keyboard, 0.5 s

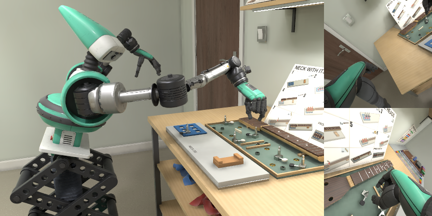R 348 338 1128, -1 100 0, 71 0 -71, 13, tips 15 27 124, 15 66 125, 6 44 74, -10 40 66, -21 39 60. L -82 209 1537, 0 100 0, -97 0 -26, 96, tips 15 12 123, 21 -106 124, 4 -106 125, -13 -107 122, -28 -104 102. Base. Camera 432, -1 25 97, 100 5 0

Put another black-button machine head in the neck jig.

R> d5 f12 w4
